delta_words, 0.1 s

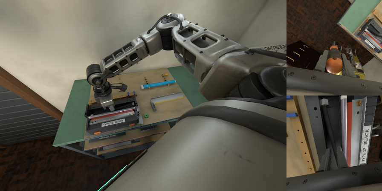R -165 426 267, 0 100 0, 37 0 -93, 16. L -378 128 7, 0 100 0, 79 0 61, 33. Base. Head -38 51. Camera 498, 0 78 63, 100 0 0

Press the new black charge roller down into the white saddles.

R right 1 down 6 tipaway 0 L right 0 close 33 B500500500
